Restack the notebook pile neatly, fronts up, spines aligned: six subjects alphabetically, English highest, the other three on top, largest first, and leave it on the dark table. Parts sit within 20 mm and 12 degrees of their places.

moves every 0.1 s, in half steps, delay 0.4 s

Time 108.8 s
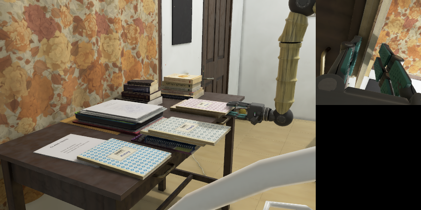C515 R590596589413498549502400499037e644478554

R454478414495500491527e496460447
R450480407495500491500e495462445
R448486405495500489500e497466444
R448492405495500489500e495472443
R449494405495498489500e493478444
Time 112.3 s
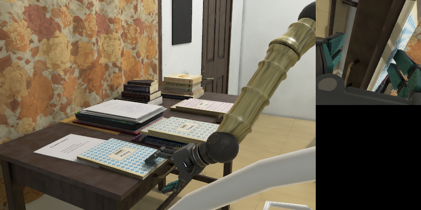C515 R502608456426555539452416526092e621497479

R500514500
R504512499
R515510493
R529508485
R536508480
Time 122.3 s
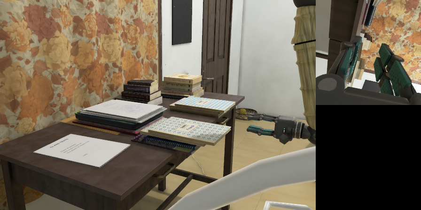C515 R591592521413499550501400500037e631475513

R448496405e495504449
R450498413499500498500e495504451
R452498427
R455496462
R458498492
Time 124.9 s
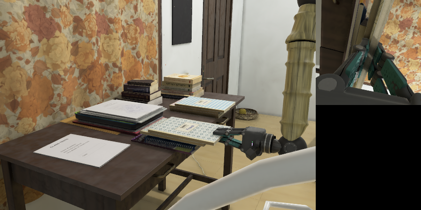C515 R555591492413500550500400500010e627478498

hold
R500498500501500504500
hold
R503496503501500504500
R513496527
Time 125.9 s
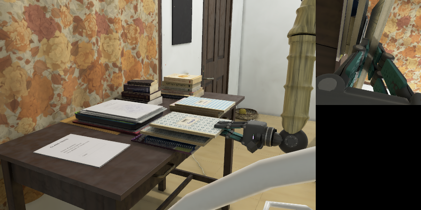C515 R557586498413499549501400500010e630473502

R540496596e515490554
R543498598e515488556
R542498596e515494554
R540496596e517494555
R542496594e519494553
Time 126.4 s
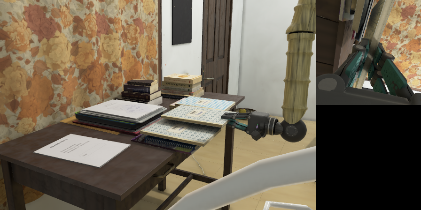C515 R569585524413498549502400499010e634469517

R542496596e520494552
R540496594e520496552
R542498596e520498552
R542498594e522498550
R542496596e524498549
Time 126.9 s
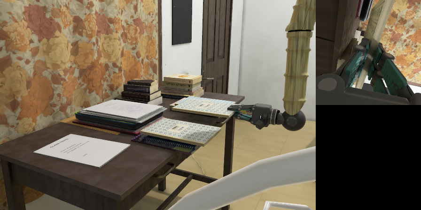C515 R580585551413498549502400499010e640467533

R539496593e521500546
R532500584501500504500e516506543
R513512563
R492524542
R475524527
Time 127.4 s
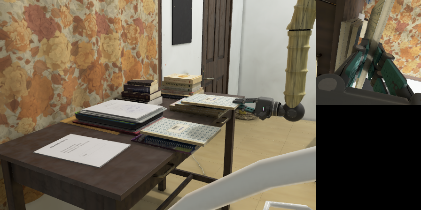C515 R591585577413498549502400499010e647466546

R465516521
R462504520
R467504516
R481504508
R498502501500498500526
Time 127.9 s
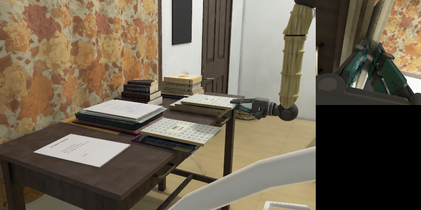C515 R588590590413497549503400499010e646472552

R503498497
R501498497
hold
hold
hold
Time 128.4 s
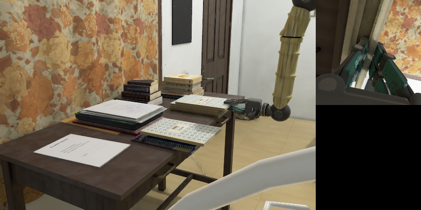C515 R584591592413498548502400499034e646473553

hold
hold
R527500485e498498492
R551498469
R550496459
R534498456
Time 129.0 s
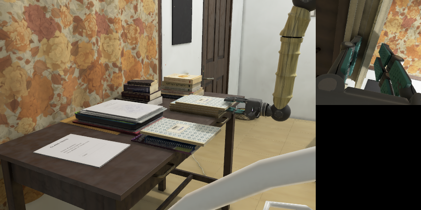C515 R584591592413498548502400499037e646474553

R508502439
R484502421e478502463
R469500407e473502452
R467500401e475502453
R467502399499500498500e476504451
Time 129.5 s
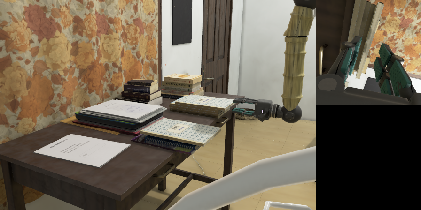C515 R594591582413498548502400499037e645473550

R467504401e476504449
R467502399e475506447
R469502399e477506446
R469502401e479508446
R467500399500500500500e480504443
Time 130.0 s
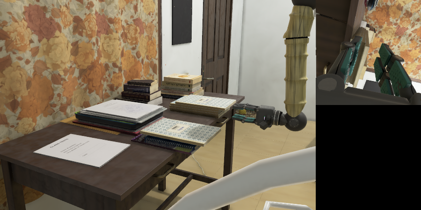C515 R586592557413498549501400499037e638474537

R467500399
R467502399499500498500
R467502401
R467500401
R467502401e485512438
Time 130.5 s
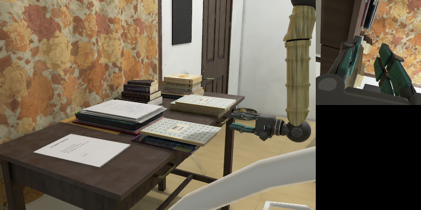C515 R576592529413499549501400500037e632476522

R468502403e487512437
R469502413e488512449
R468502430e491510459
R466502465
R464500492
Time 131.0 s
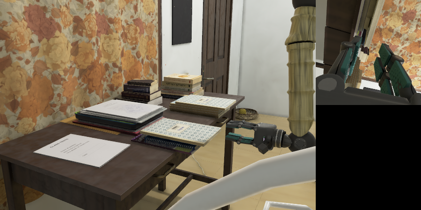C515 R567593502413499550500400500037e627479506

R476498503
R492498502499498498500
hold
hold
R486500509
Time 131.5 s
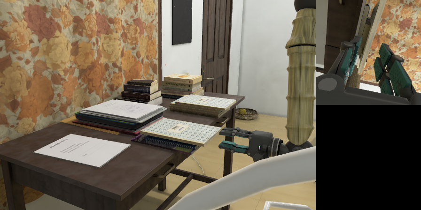C515 R558594490413499550501400500037e626482500

R470500518
R465500521
R466500519
R469498516
R475500514
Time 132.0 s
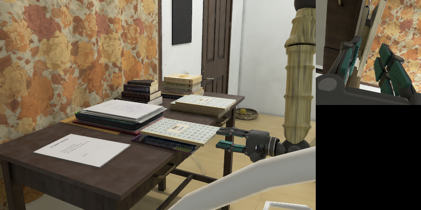C515 R555594492413500549500400500037e626482502

R486500509
hold
hold
R500498500500500500464
R500500500
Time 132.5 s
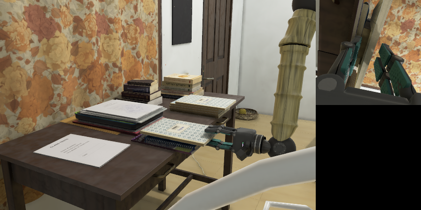C515 R547594496413500549500400500037e626483504

hold
hold
hold
hold
R500496500
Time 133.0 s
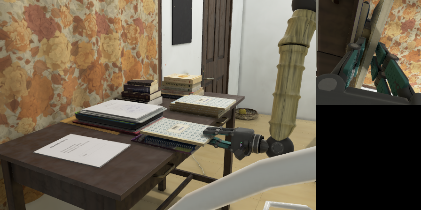C515 R547594496413500549500400500010e626483504

R500480500501500502500
R500464500501500504500
R502470499
R502486499504500505500
hold
R497498499
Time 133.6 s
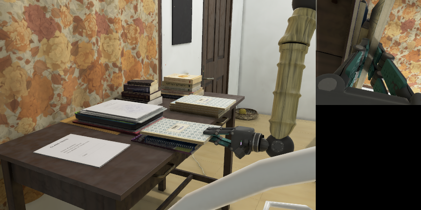C515 R547590497413500549500400500010e627480505

hold
hold
hold
hold
R502496499
